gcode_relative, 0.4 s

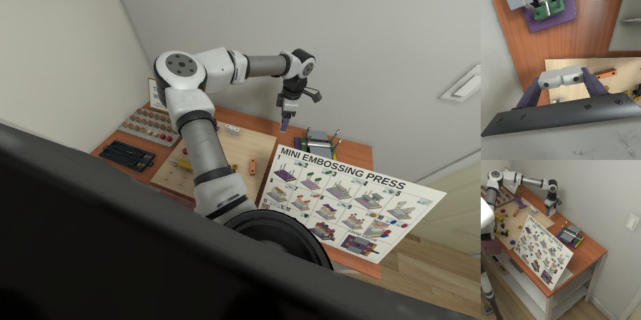R 773 52 174, 0 0 -100, -98 -22 0, 75. Base. Head 22 56. Camera 236 27 641, 52 21 -83, 37 -93 0

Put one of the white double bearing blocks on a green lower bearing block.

G91 G1 X21.3 Y-83.1 Z-2.9 A-0.2 B-0.2 C1.3 S61.9
